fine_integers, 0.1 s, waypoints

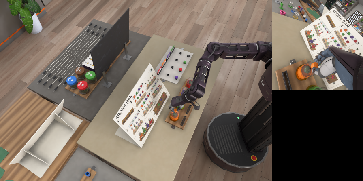R 610 25 119, 0 0 -100, 100 -5 0, 13, tips 13 27 104, 20 53 105, 5 53 105, -9 35 47, -18 35 43. Base. Camera 798 572 1201, 3 -55 -83, -99 7 -8
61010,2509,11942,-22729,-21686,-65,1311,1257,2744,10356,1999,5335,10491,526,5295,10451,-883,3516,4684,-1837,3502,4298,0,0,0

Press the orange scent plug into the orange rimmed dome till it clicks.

61024,2391,11787,-22712,-21672,-85,0,1486,4817,9558,1785,4244,10121,459,4364,9999,-902,3536,4659,-1777,3408,4375,-46,-74,-5
